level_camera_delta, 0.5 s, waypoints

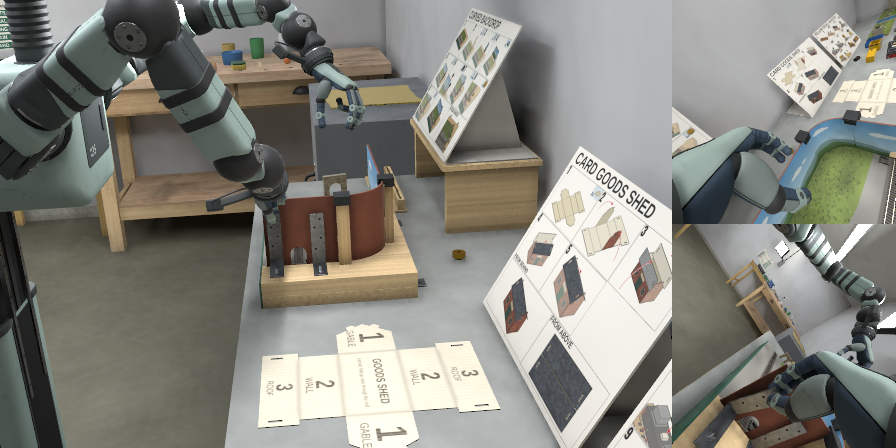R -132 440 1226, 9 93 36, -10 -36 93, 0, tips 13 32 104, 20 43 105, 6 43 105, -8 31 50. L -16 329 1428, -12 95 -29, -93 0 38, 43, tips 12 -11 104, 20 -67 105, 5 -68 106, -8 -34 55. Base. Camera 590, -2 35 94, 100 5 0

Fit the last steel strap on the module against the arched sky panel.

R501500498499495510500t501500500i500499500m500499500r500500500 L500500500500500500501t500500500i500501500m500500500r500500500 B500500500
